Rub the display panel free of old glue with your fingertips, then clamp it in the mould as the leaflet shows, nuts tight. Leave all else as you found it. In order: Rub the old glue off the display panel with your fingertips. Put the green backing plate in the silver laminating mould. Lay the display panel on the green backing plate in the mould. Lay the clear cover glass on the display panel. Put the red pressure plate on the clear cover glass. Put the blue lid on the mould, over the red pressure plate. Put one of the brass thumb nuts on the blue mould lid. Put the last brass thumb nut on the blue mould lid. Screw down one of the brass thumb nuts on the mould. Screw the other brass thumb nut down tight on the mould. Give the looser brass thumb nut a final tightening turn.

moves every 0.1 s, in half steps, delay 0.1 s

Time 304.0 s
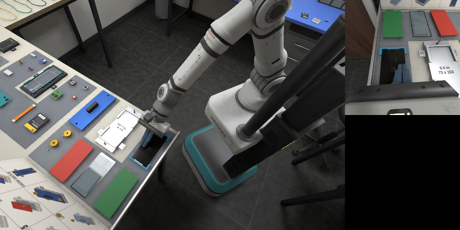C558 R484670318460575448415490551001e562554369

R531508476
R536508474
R540508473
R543508472
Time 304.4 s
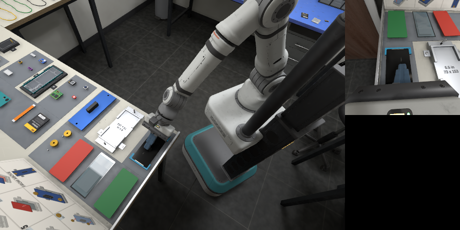C558 R488670314458575449416489552000e564552367

R542508473
R542508473
R537508476
R516508488
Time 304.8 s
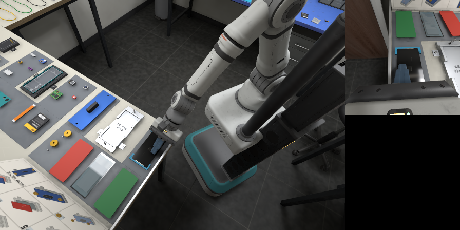C558 R495670310458575449416489552000e568551365

R488508505
R470508514
R462508521
R459508523
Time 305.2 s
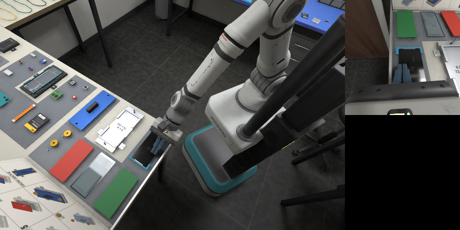C558 R494670311459575448415490551003e568551365

R454508525
R452508525
R453508523
R453508521
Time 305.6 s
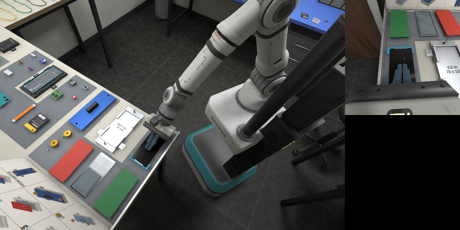C558 R488670315460575447415490551002e564552367

R460508519
R482508505
R507508490
R525508481
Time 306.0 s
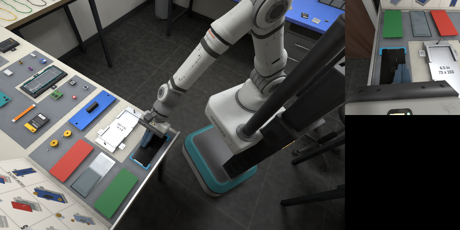C558 R484670318460575448415490551000e562554369

R536508474
R538508472
R540508473
R540508473
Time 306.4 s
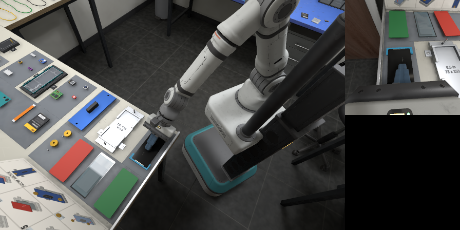C558 R489670314458575449416488552000e565552367

R542508473
R539508477
R531508481
R504508495
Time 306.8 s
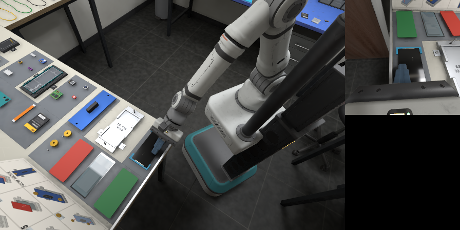C558 R496670310458575449416489552000e568551365

R480508510
R475508513
hold
hold
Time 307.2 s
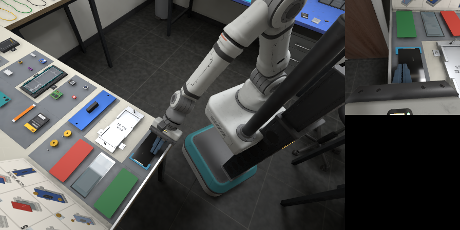C558 R495670311459575448415490551002e568551366

hold
R491500503
R487494502
R477492499
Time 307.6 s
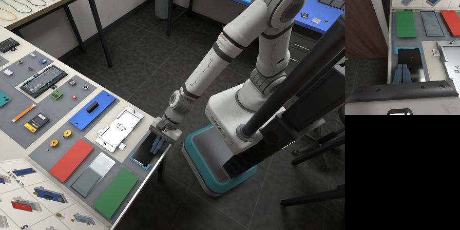C558 R494670311460575448415490551000e567551366

R469492492
R465494491
R463498492
R464498493
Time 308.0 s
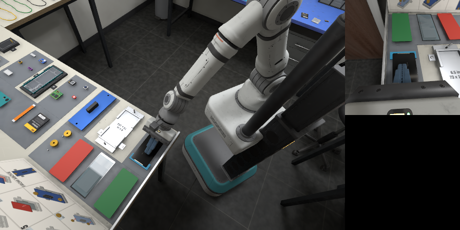C558 R488669310460576449415490552000e565552365

R466498494
R478504495
R492508499
R500508500
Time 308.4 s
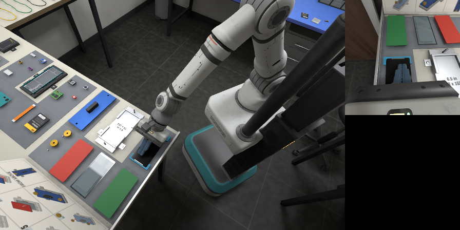C558 R482670309459576449415490552000e562555364

R497508501
R479506512
R469506519
R498506499
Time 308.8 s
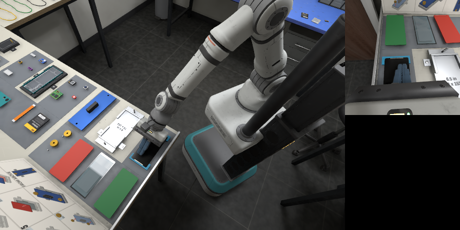C558 R481670310459575448415490551001e561555365

R532508479
R512506489
R472506514
R487506507
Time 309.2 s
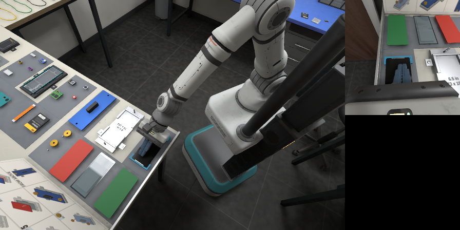C558 R482670309459575448415489552001e561555364

R528508484
R513506492
R472506514
R485506508
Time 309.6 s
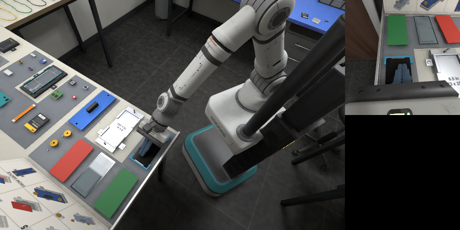C558 R482670309459575448415489552001e561555364

R528508484
R513506492
R474506515
R485508508
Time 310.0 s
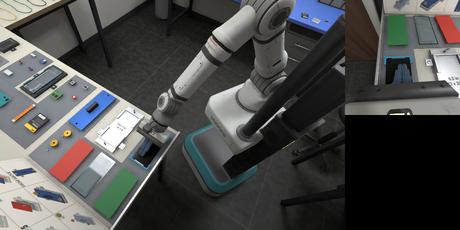C558 R482670309459575449415489552001e561555364

R536508480
R553506464
R540508473
R516508488
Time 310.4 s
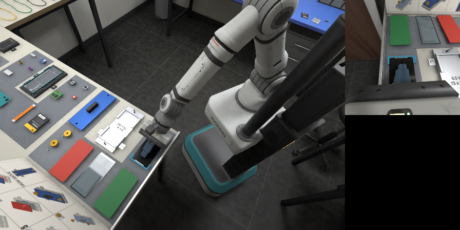C558 R486670306458575449415489552000e563554363

hold
hold
hold
R491506514
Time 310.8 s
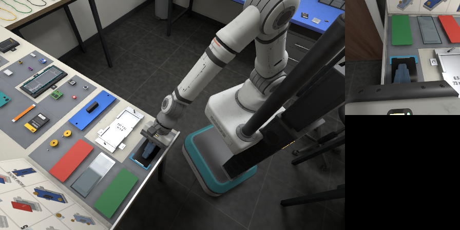C558 R487670306458575449415489552000e564554363

R475506532
R460506548
R463508549
R512508527
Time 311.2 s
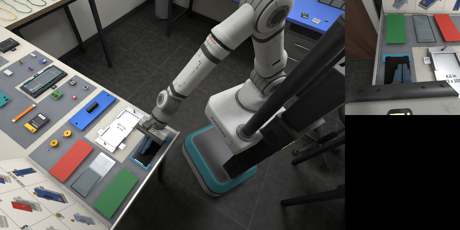C558 R482670312459575448415490551002e561555365

R554508509
R529508515
R482508530
R489508513
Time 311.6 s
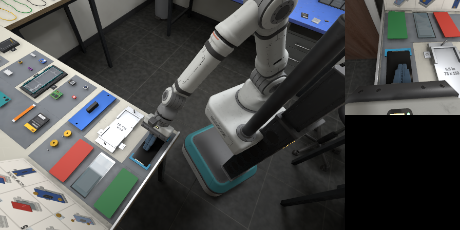C558 R486670315459575448415489552002e563553367

R528508486
R513506492
R474508515
R487508507
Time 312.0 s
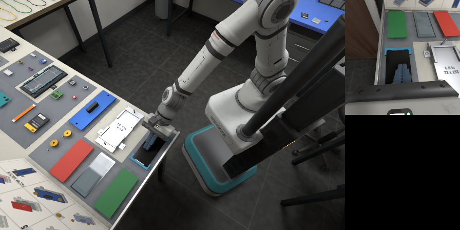C558 R486670315459575448415489552001e564553367

R526508485
R511506493
R474508515
R487508507
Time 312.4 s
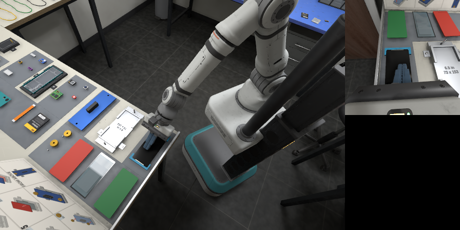C558 R486670316459575448415489552001e564553368

R526508483
R511506491
R472508516
R472508514
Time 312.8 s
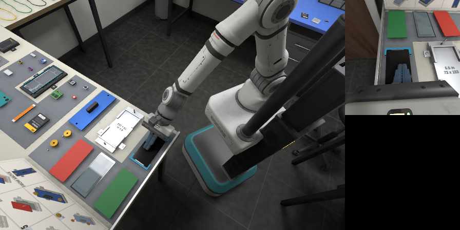C558 R486670315459575448415489552001e564553367

R510508495
R542508473
R552508468
R539508477
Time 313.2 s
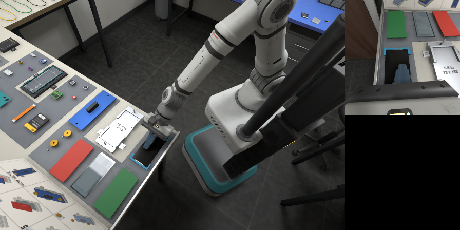C558 R488670314458575448415489552000e564553367

hold
R508508494
hold
R508504496501498498527
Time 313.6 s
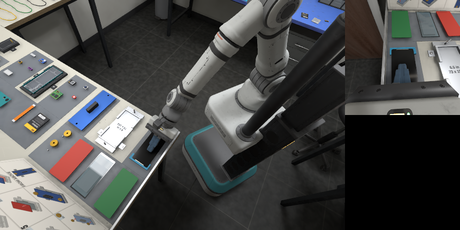C558 R491670313458575449415488552000e566552366

R508488501499494497500
R510474507497490497500
R510472522493480496500
R515486532491470495500
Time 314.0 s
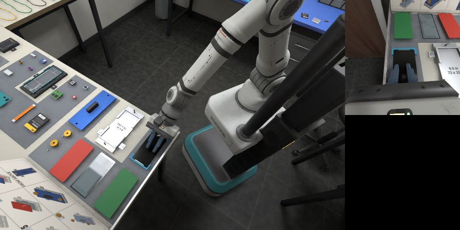C558 R492667314462575446413490548024e568550368

R517498539491464495500
R521500540489462494500
R520498542489464494500
R518500541491466495500
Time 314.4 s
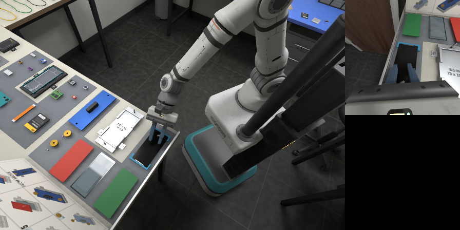C558 R496666322479572434403496525027e565551375

R515500532493472496500
R512500523495480496500
R507500513497488497500
hold
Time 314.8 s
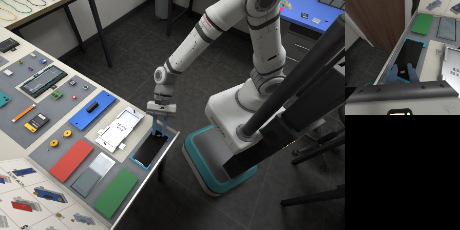C558 R499666328493569428400499508027e560552379

R500500500500500500500
hold
hold
R499506497500494500500
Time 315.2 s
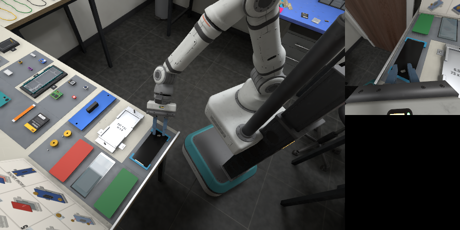C558 R499666328494569428400499507027e560553380

R499514496500490500500
R499522497500492500500
R503522499
R502514501
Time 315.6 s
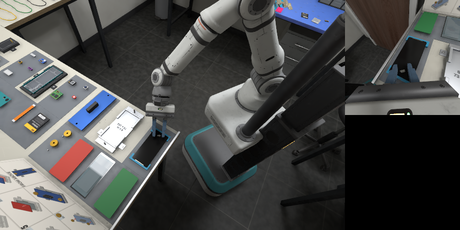C558 R499669328498569428400499503027e557555379

hold
hold
hold
R500500500500500500497
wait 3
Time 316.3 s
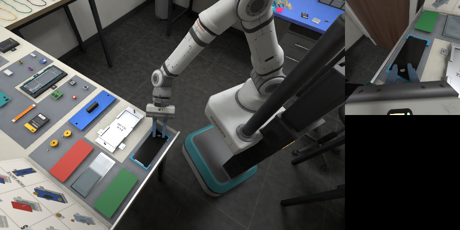C558 R499670328498569427400499503026e556555379

R500500500500500500497
hold
R500500500500500500497
hold
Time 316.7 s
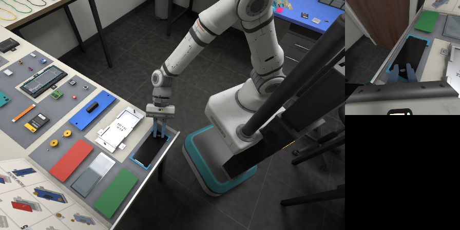C558 R499670328498569427400499503021e556555379

R500500500500500500497
hold
R500502500500500500497
hold
R500496500
R501488503
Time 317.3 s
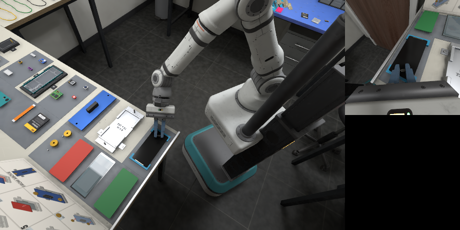C558 R499670328498569427400499503016e556556379

R503484505500504500500
R505488506500512500500
R504496508500522500500
R507498513500530500500
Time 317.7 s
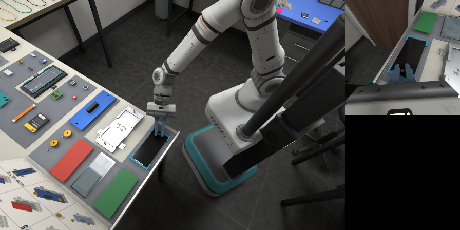C558 R499668329495569427400500506015e558554380

R511500518500534500500
R510500520500536500500
R510500520500536500500
R508500519500536500500
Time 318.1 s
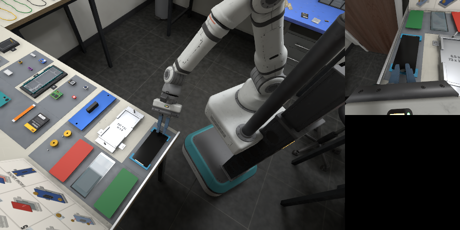C558 R501668332479568430404500528015e564550381

R509504518500532500500
R506508514500526500500
R505514510500516500500
R505522506
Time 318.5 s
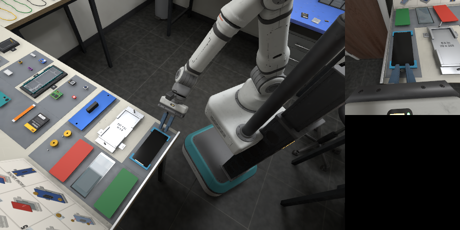C558 R502669335464568436413500549015e569548381

R503522503
hold
R500502500
hold
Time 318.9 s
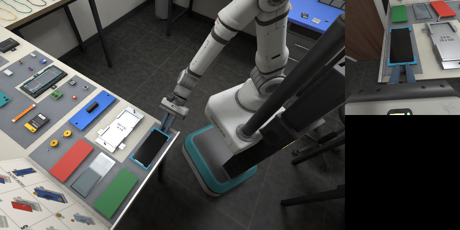C558 R503672336462568437414500552015e567549380

hold
R500500500500500500540
R502500501500500500540
R500500500501500498540
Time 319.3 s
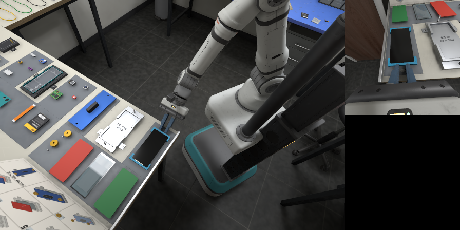C558 R503672336462568437414500552021e567549380

R500500500500500500540
R500500500500500500540
R500500500500500500540
R498500499500500500535
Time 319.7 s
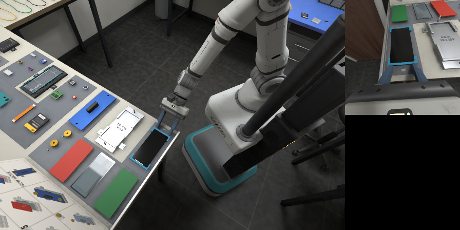C558 R503672336462568438414500552057e567549380

R500500500
hold
hold
hold
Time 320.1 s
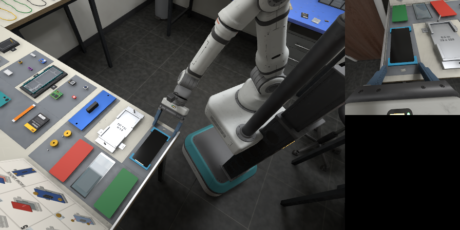C558 R503672336462568438414500552088e567549380

hold
R495486494
R490464484
R478458464
R460474435
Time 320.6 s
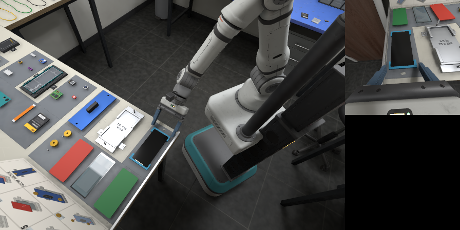C558 R502668334462568438414500552088e569548380

R446494413
R442500406
R443500408
R441500408500502500500
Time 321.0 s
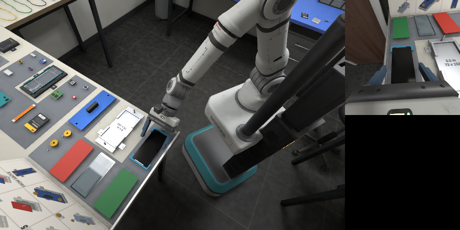C558 R492666317463569438414500552088e566550373

R440500405
R442498406
R442498406
R441500408
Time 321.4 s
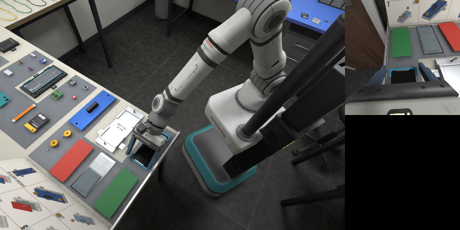C558 R480666298463569438415501552088e560556363

R441500408
R443498408499500502500
R450498419
R461498439
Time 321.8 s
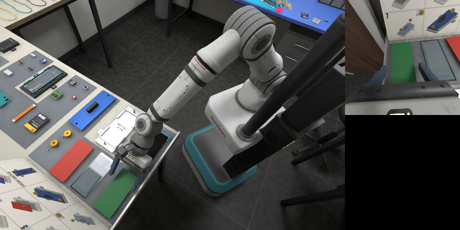C558 R469666279463569438415500552088e553565353

R475498465
R488498484
hold
hold
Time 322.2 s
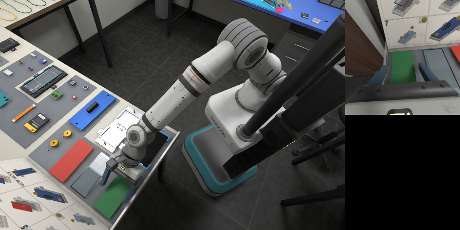C558 R464666272463569438415500552088e550570349

hold
hold
R501510504500500500496
R502520507
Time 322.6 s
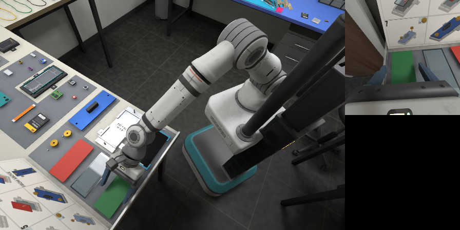C558 R464666272462569438415500552088e550571349

R503524505
R502518501
R502512501
hold
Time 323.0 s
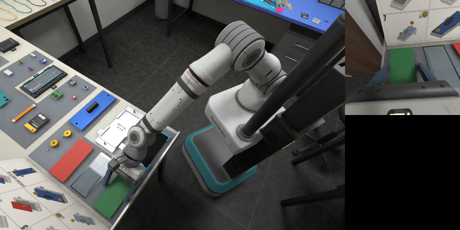C558 R465670273462569438415500552084e549572348

hold
hold
R500500500500498500496
hold
R500500500500500500496
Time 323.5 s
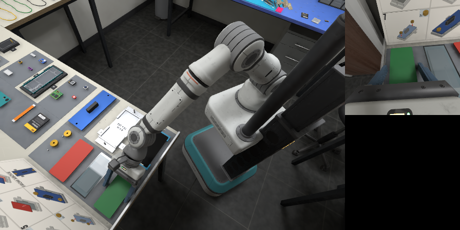C558 R465671273463569438414500551084e549572348

hold
R500498500500500500496
R500498500
R500498500500500500496
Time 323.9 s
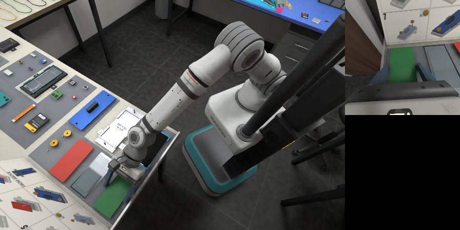C558 R465671273463569438414500551079e549572348

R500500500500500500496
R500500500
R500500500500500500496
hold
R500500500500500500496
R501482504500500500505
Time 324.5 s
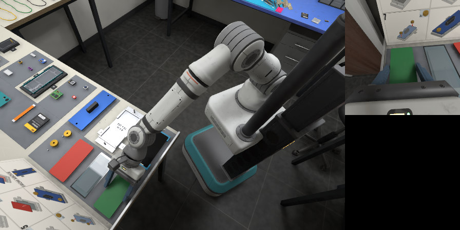C558 R465671273463569438414500551072e549572348

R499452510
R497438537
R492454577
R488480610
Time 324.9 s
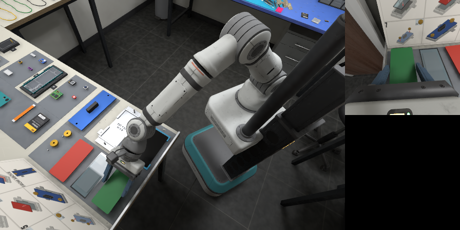C558 R464662278463569438414500551073e551568351

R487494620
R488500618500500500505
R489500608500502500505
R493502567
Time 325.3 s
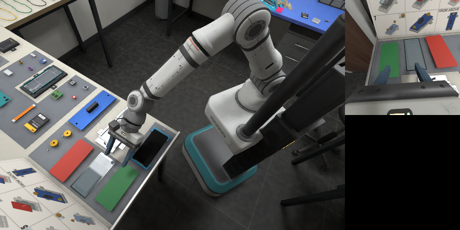C558 R462661302462568437414500552063e552562363

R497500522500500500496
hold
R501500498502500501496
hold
